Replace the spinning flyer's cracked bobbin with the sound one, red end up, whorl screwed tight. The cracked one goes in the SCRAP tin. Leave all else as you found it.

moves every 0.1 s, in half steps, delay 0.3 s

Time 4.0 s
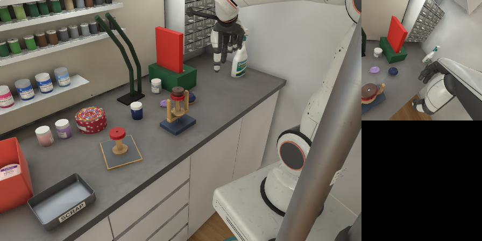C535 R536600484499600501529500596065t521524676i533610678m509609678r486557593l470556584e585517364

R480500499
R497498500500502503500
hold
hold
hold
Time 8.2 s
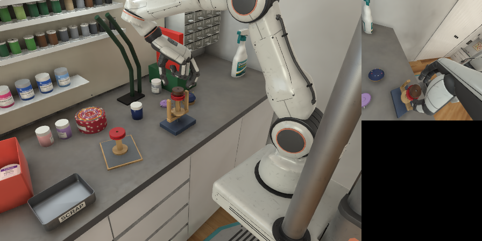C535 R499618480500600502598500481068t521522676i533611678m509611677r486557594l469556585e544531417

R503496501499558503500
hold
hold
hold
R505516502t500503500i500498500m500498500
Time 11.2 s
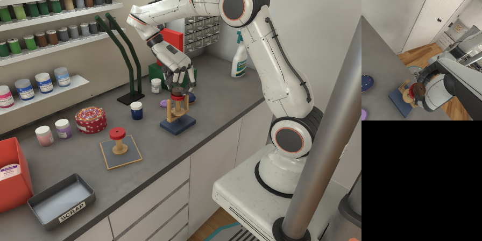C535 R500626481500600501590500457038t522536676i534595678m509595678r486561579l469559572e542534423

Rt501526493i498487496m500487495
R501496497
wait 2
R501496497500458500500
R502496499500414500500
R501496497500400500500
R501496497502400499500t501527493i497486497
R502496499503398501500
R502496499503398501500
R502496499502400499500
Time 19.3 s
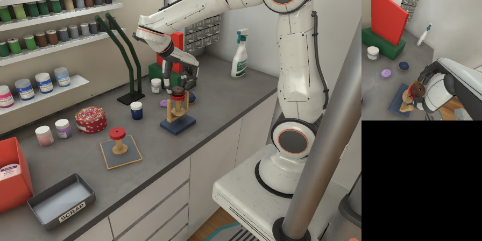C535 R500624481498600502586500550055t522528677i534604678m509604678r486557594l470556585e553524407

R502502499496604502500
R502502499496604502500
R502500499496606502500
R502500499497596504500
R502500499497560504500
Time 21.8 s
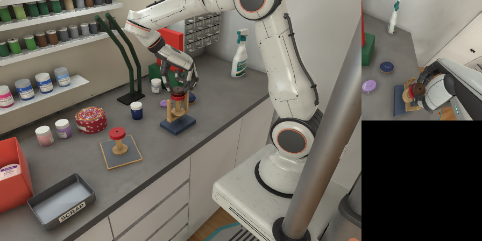C535 R500625481499600500592501538038t521537676i534596678m508595677r486558584l469558576e554524407

R502496499503400501500r499502498
R502496499501410502500
R502496499502422504500
R502496499502430504500
R502496499501444502500t503527492i498486496m501488496
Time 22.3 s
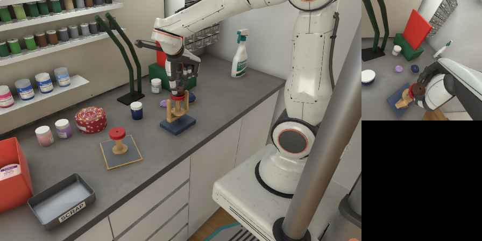C535 R500625480500600499520501598038t521537676i534596678m508596677r485560580l469559573e576517392

R502496499501458502500
R502496499501464502500
R502496499501466502500
R500496500499466503500
R500496500499466503500
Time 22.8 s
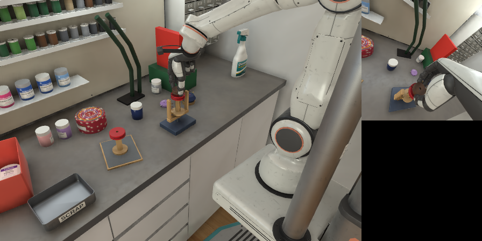C535 R500625480500600499466501594038t522537676i534596678m509596678r485560580l469559572e584517386

R502496499501468502500
R502496499501468502500
R500496500498468501500
R500496500498468501500
R500496500500466500500
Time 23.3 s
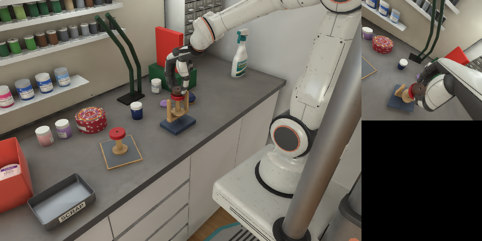C535 R500625480500600499438500578038t521537676i534596678m509596678r485560580l469559572e584517385

R500496500501466502500
R501498497499462503500
R502498499498456501500
R500496500500450500500
R499496498500450500500
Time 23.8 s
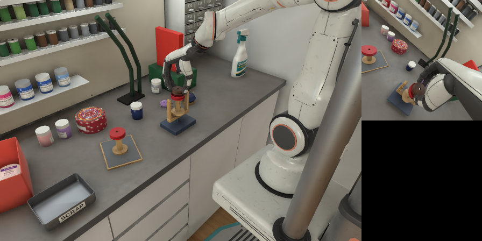C535 R500625480500600499416500555038t522537676i534596678m509596678r485560580l469559572e581517389

R499496498498442501500
R500496500498428501500
R500498500498418501500
R501498497499408498500
R501498497499400498500
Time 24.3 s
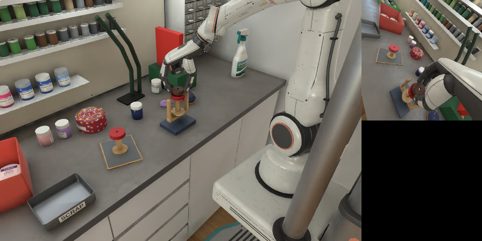C535 R500625481500600500400500506038t521536676i534596678m509596678r485560580l469559572e575518402

R501498497496396497500
R501498497496404497500
R501498497496440497500
R501498497498480496500
hold
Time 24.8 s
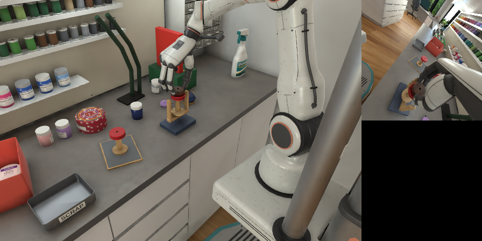C535 R500625481500600501434500425038t522536676i534596678m509596678r485560580l469559572e562527424

hold
Rt501514497i499493498m500494498
Rt501500500i500500501m500499500
Rt500499500i500501500m500501500
R504498498500506500500t500499500i500502500m500502500
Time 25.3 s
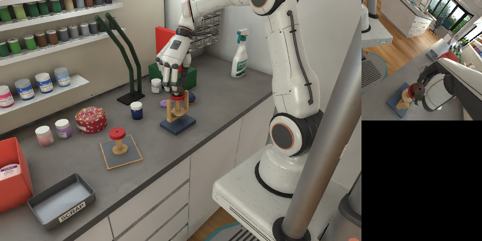C535 R499625481501600500448500415039t523536676i534596678m509595678r485560580l469559572e560528426

R504498498500544500500t500499500i500502500m500503500
R504498498500584500500t500498500i500503500m500503500
R504496498501602502500t500495500i500505500m500506500r500500504l501498503
R502496499501604502500t500495500i500505500r500498505l501496505
R504498500504598503500t499497500r501496506l501498507
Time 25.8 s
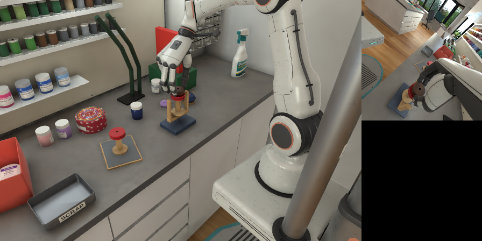C535 R499625480502600499430501428045t522532677i534599678m509598678r485560580l469559572e562527424

R504498500504588503500t499500500r500498507l501499505
R504496498504576503500
R502496499504564503500r500500506l500500502
R502498499504554500500r500500503l500500502
R502498499504550500500r500500503l500500502
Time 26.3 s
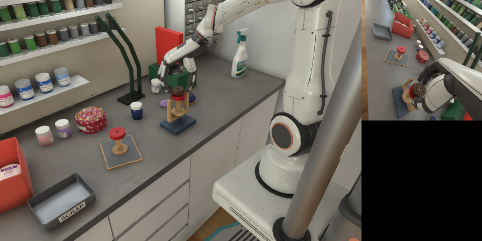C535 R500625480501600497401501517054t521529677i534604678m509604678r486557589l470556580e576518398

R502498499503546501500r500500502l501500503
R502498499503540501500
R500498500502534499500
R500498500502532499500
R503498501502532499500
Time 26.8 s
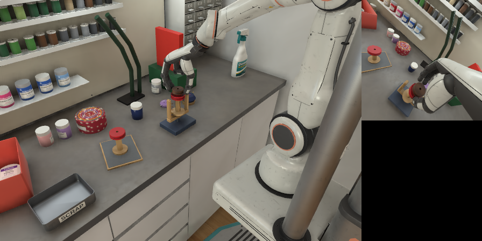C535 R500625480499600498418501557054t521529677i534604678m509604678r486557594l470556584e581517389

R502498499502532499500
R500498500502532499500
R500498500502532499500
R502498499502534499500
R502498499502534499500
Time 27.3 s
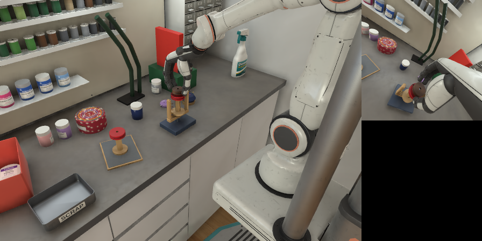C535 R500625480499600498442501582054t521529677i534604678m509604678r486557594l470556584e584517385

R500498500500534500500
R500500500500534500500
R500500500499538498500
R502500499499552498500
R500500500502570499500
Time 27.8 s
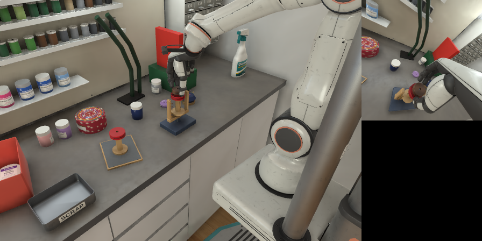C535 R500625480498600499471500596054t521529677i534604678m509604678r486557594l470556584e584517386

R500500500501582497500
R500500500499590498500
R500502500497596499500
R500504500497602499500
R501504497496604497500
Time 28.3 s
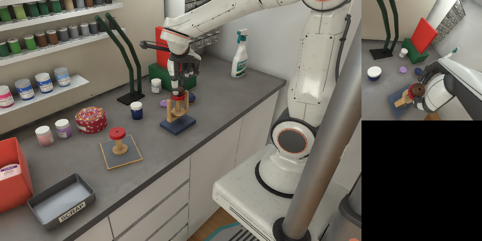C535 R500624481498600501538500593054t521529677i534604678m509604678r486557594l470556584e572518394

R501504497496604497500
R501502497497606499500
R501504497496606500500
R502504499496604500500
R502502499496604502500
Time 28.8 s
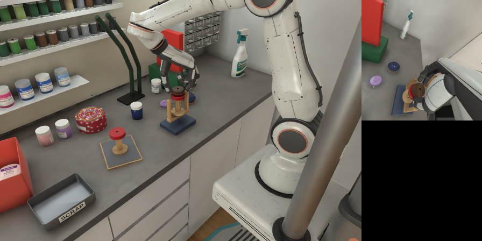C535 R500624481499600503596500529054t521529677i534604678m509604678r486557594l470556584e553524407

R502502499496604502500
R502500499496604505500
R503500501497590504500
R502498499497552504500
hold
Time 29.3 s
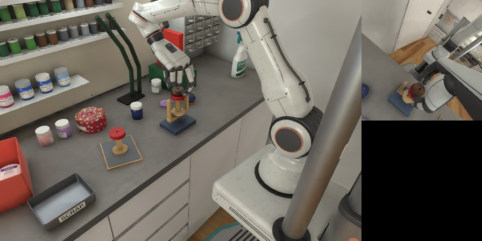C535 R500625480502600502569500428054t521529677i534604678m509604678r486557594l470556584e542537428

hold
hold
Rt500504500i500495500m500496500
Rt500510500i500494500m500490500
Rt500505500i500494500m500495500
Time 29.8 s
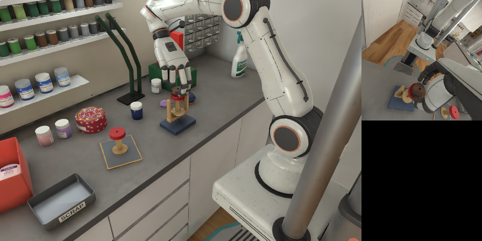C535 R500625480501600501551500414054t521529677i534604678m509604678r486557594l470556584e544537430

Rt500499500i500494500m500495500
Rt500505499i499497499m500498499r500500499
R502498499500492500500t501518496i499493498m500492497r500500496l500500497
R503498501500456500500t502529492i498489496m499488495l501500496
R502498499500416500500t503530491i498487496m499487495r500500496l501501496
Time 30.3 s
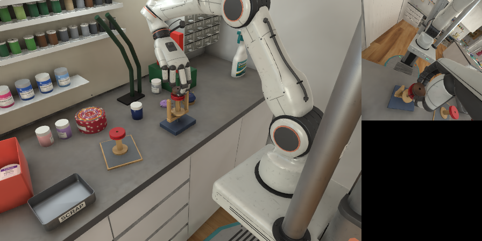C535 R500625480501600501551500414043t521533677i534597679m509597678r486557594l470556584e544537430

R503498496502398499500t503529492i498486497m499486495r500500496l501501496
R503496496502394499500r500500496
R502496499501394497500r500501496l500501497
R502498499502396499500r500501496l500501497
R502496499502394499500
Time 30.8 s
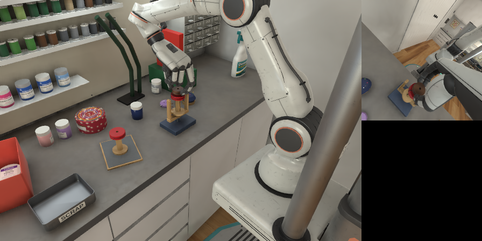C535 R500625480499600501595501470038t522536676i533596678m508595677r486557587l470557578e543532420

R502496499502396499500t502528492r499501496l500501497
R502496499503396501500
R503496501503396501500
R503496501503398501500t503527492r500502498l500501498
R502496499501400502500
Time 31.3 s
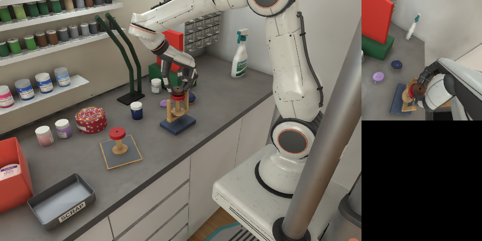C535 R500625480499600500577501564038t521536676i533596678m508596677r486558581l469559574e558521403

R502496499501410502500
R502496499502422504500m501488496r499502499
R502496499502428504500
R502496499501444502500
R502496499501460502500
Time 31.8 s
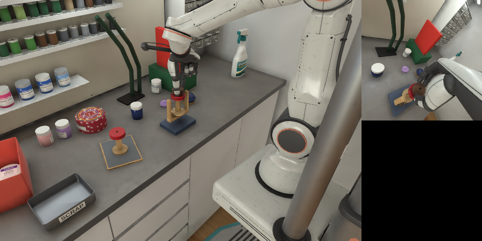C535 R500625480500600499498501600038t521536676i533596678m508596677r486560579l469560572e579517390

R500496500499466503500t502526493
R500498500499466503500
R502498499499466503500t503525493i498487496
R502498499501466502500
R502498499500466500500t503524494i498488497
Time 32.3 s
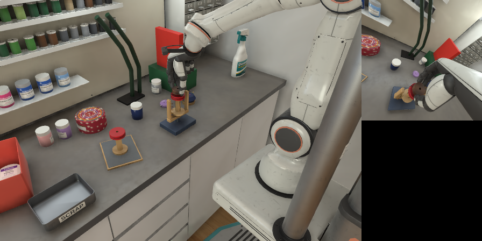C535 R500625480500600499460501591038t520537676i534596678m509596678r485561579l469560572e584517386

R500496500498468501500
R500498500498468501500t503526493i498487497
R502498499501468502500
R502498499501468502500
R500498500498466501500
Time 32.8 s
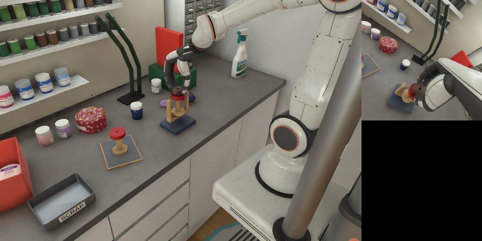C535 R500625480500600499431501572039t521536676i534596678m509596678r485561579l469560572e583517386

R500498500498460501500t503525494
R501498497500456500500
R499496498500452500500
R500498500498450501500t503523494i499488497m500489496
R502498499498442501500i499489497
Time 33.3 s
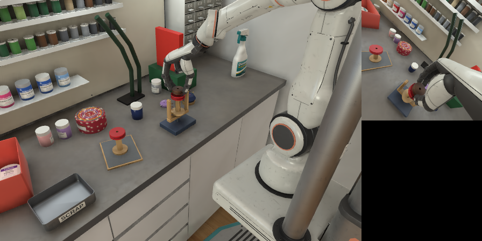C535 R500625480500600499410501543039t521536676i534596678m509596678r485561579l469560572e580517391

R502498499500428500500t503522494i498490497
R501498497500418500500m500490496
R502498499497408499500t503521495m500490497
R502498499497400499500t503523494
R501498497497396499500t503524494i499488497m500489496
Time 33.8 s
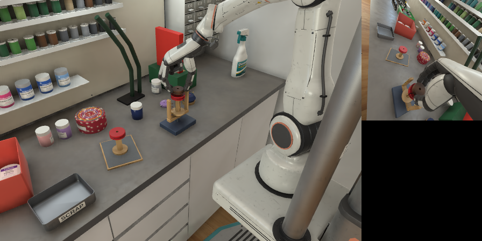C535 R500625481501600500402501482039t521536676i534596678m509596678r485561579l469560572e573519406

R501498497498402496500
R501498497498440496500
hold
R502498499496498497500
Rt502521495i498490498m499491497
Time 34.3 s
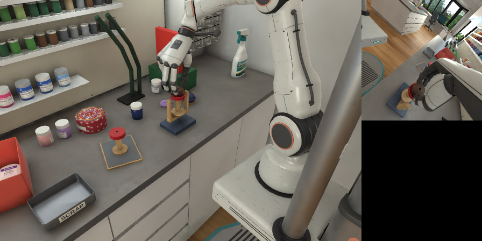C535 R499624481500600501447501415039t522536677i534596678m509596678r485561579l469560572e561528425

Rt502523494i498489497m499490496
R503498496t502517496i498492498m500492497
Rt501506499i500497499m501497499
Rt500499500i500501500m501501500
Ri500501500m500501500
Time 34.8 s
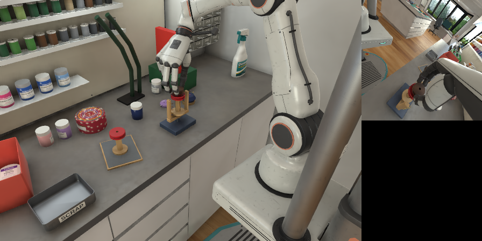C535 R500624481501600499448500414039t521536677i534596678m508596678r485561579l469560572e560529426

R504498498502506499500t500499500i500502500m500502500
R504498498502544499500t501499500i500503500m500502500
R502498499500584500500t501495500i500506500m500506500r500499502l500499502
R504498500501602502500t501494500m500506500l501496504
R504498498502604504500t500496500i500504500r500497508l501498506
R504496498502598504500t500499500r500498506l501498508
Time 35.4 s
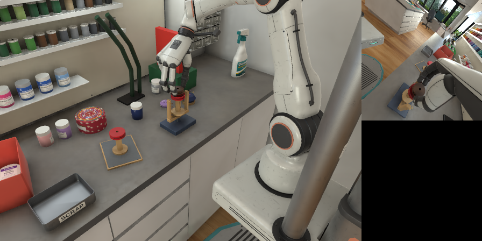C535 R499624480502600499424501435047t521532677i534600678m509600678r485561580l468560572e565525420

R504496498504588503500t500501500r501496506
R502498499504578503500r501498505l501499506
R502498499504562503500l501500502
R502498499504552500500r500500503l501500502
R502498499504550500500r499501502
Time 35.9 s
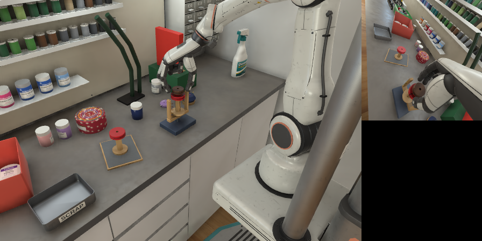C535 R500625480501600497402501517055t522528677i534604678m509604678r486556589l469556582e576518398

R502498499503548501500r499501502
R502498499503540501500
R502498499502534499500r500501501
R502498499502532499500
R502498499502534499500
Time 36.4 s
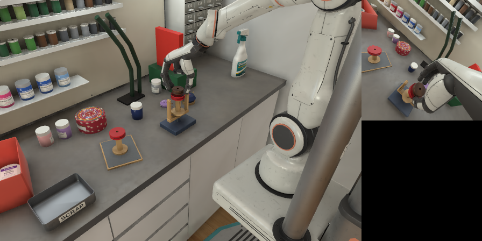C535 R500625480499600498419501559054t522529677i534604678m509604678r486557593l470556584e581517388

R500498500502532499500
R500500500502532499500
R500500500502534499500
R502498499500534500500
R502498499500534500500
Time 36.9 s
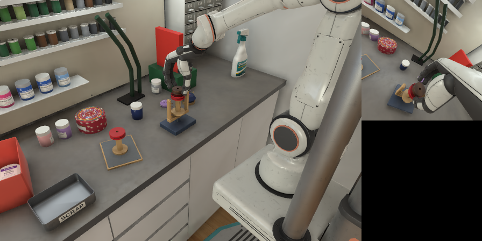C535 R500624480499600498439501579054t522529677i534604678m509604678r486557594l470556584e584517385

R500498500502534499500
R500500500502534499500
R500500500499538498500
R502500499499552498500
R500500500500570500500
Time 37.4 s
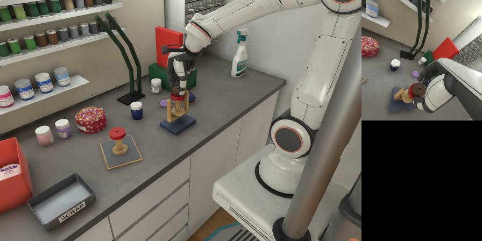C535 R500624480498600499471500596054t522529677i534604678m509604678r486557594l470556584e584517386

R500500500500580500500
R500500500499592498500
R499502498498598496500
R499504498496602497500
R501504497497604499500
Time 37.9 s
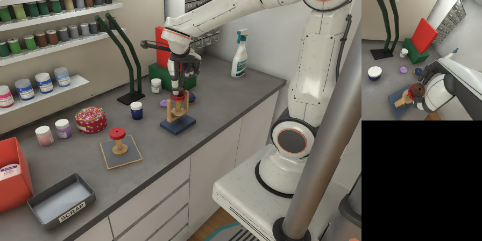C535 R500624481497600500529500596054t522529677i534604678m509604678r486557594l470556584e576517392

R501504497497604499500
R501504497496604500500
R502504499496604500500
R502502499496604500500
R501502497496604500500
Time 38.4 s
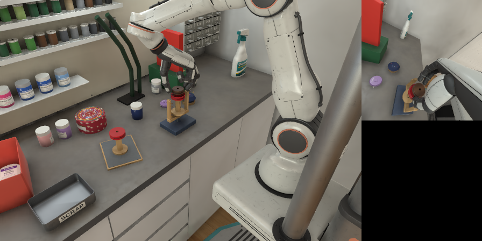C535 R500624481499600503598500519054t522529677i534604678m509604678r486557594l470556584e549526411

R502502499496604502500
R502502499497606504500
R502500499496592505500
R502498499496552505500
hold
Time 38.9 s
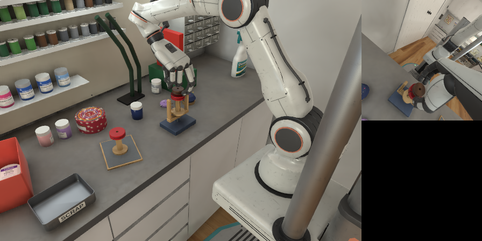C535 R500625481502600503576500435054t522529677i534604678m509604678r486557594l470556584e542535425

hold
hold
Rt500504500i499496500m500496500
R502500499t500510500i499490500m500491500
Rt500504500i499498500m500498500
Rt500512497i500495499m500495498r500500497l500500498
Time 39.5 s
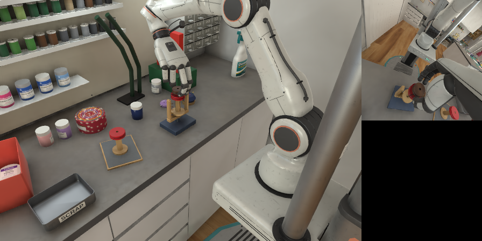C535 R500625480501600501551500414054t522529677i534604678m509604678r486557594l470556584e544537430

Rt501522494i499492497m500492496r500500496l501500496
R502498499500494500500t502529492i499488497m499488496r500500496
R503498496500456500500r500500496l501501496
R503498496500416500500t503528492i499488497m500488496r500500496l501501496
R503496496502398499500t503528492r500501496
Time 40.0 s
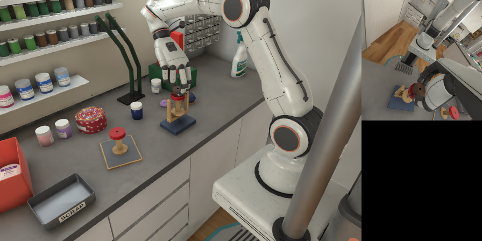C535 R500625481501600501552500414040t522536676i533597677m509597677r486557590l470556581e544537430

R503496496502394499500m500489497r500501496l500501497
R504496498502394499500r500501496l500501497
R504496498502392499500
R502496499504394498500r499501497l500501497
R503496501504396498500
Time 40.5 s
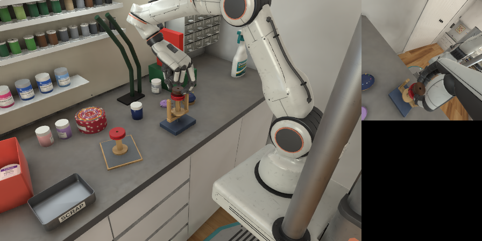C535 R499625480499600501598501479039t522537676i534596677m509596677r486558584l470558576e545530417

R503496501502394499500
R503496501502396499500r500502499
R503496501503396501500
R503496501501400502500
R503496501501410502500r499502499
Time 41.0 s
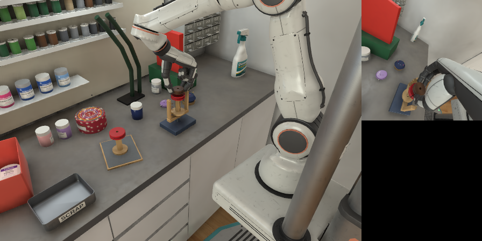C535 R500625480500600499570501572038t521537676i534596677m508597677r486558581l469559573e563520400

R503496501502420504500
R502496499502428504500
R500496500502444504500
R501496502501458502500
R501496502501464502500
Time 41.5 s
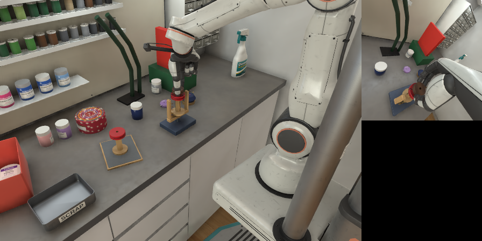C535 R500625480500600498498502600038t521537676i534597677m508597677r485561580l469559572e579517390

R500496500501466502500
R500496500501466502500
R500496500499466503500
R500496500499468503500
R500496500500468500500
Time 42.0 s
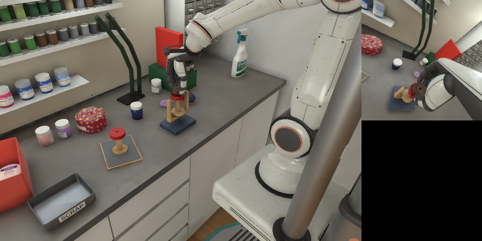C535 R500625480500600499453501588038t521537676i534597677m508597677r485561580l469559572e584517385

R500496500500468500500
R500496500499466503500
R500496500499466503500
R500496500498468501500
R500496500500462500500
